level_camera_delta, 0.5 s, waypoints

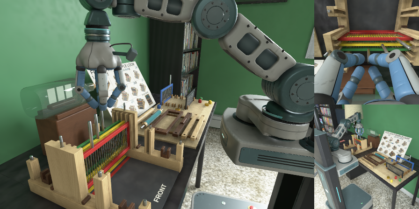R -149 162 470, -2 100 1, -93 -2 -37, 19, tips 0 -19 158, 19 0 157, 0 19 157, -19 0 157. Base. Camera 388, 1 33 94, 100 -2 0

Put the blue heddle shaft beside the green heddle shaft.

R530480590500500498499t500500500i500500500m500500500r499500500 B500500500
